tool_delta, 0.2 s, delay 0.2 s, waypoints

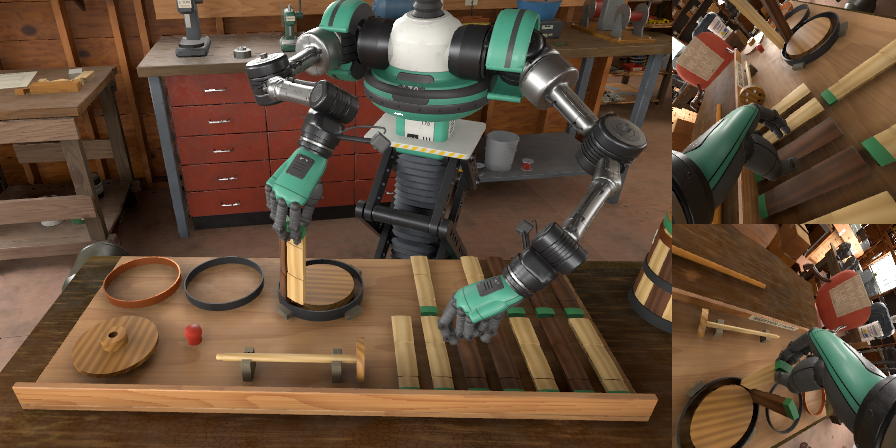R -67 456 732, -9 99 15, -54 7 -84, 9, tips 14 36 125, 22 60 127, 3 60 128, -10 40 66, -21 39 60. L 227 623 654, -1 100 0, 100 1 -4, 40, tips 15 -19 124, 24 -74 125, 6 -74 125, -10 -40 66, -22 -39 59. Base. Camera 1440, 0 52 86, 100 1 0

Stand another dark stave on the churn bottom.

R500496500498500501491t499514496i499495498m501493497r500500499l500500500 L500500505500499501499t500500500i500499500m500500500r500500499l500500500 B500500500
